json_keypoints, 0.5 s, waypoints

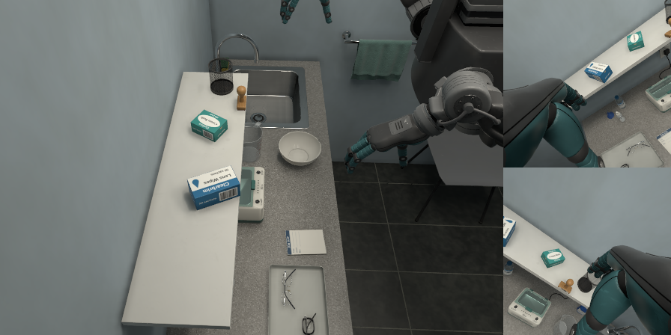R 459 19 325, 0 0 -100, 100 0 0, 96, tips 15 -12 123, 21 106 124, 4 106 125, -13 107 122. L 323 436 229, 0 0 -100, -100 0 0, 96, tips 15 12 123, 21 -106 124, 4 -106 125, -13 -107 122. Base. Camera 578 992 867, 2 -64 -77, -100 -3 0
{"right": {"points": [459.3, 18.5, 444.6, 401.3, 18.5, 324.6, 517.3, 18.5, 324.6], "thumb": [14.9, -12.0, 123.1], "index": [21.1, 105.6, 124.3], "middle": [3.9, 106.3, 125.3], "ring": [-12.6, 106.7, 121.6]}, "left": {"points": [322.5, 436.2, 349.3, 264.5, 436.4, 229.3, 380.5, 436.4, 229.3], "thumb": [15.0, 12.0, 123.1], "index": [21.1, -105.6, 124.2], "middle": [4.0, -106.2, 125.3], "ring": [-12.6, -106.9, 121.5]}, "base": [0.0, 0.0, 0.000]}

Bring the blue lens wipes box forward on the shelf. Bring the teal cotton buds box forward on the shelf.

{"base": [20.3, 0.2, 0.036]}
